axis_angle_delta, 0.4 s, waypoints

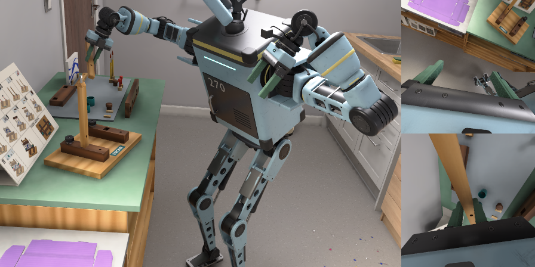R 374 -603 209, 39 -14 -91, -89 22 -41, 23. L 308 320 385, 43 -26 -86, -51 -86 0, 110. Base. Camera 1147 1027 765, -60 -66 -45, -77 64 8

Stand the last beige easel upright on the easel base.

right position: 8.3 12.0 0.7; rotation: -0.90 -0.05 0.43 26.2; gripper: 0.0
left position: 0.0 0.0 0.0
base: 0.0 0.0 0.0
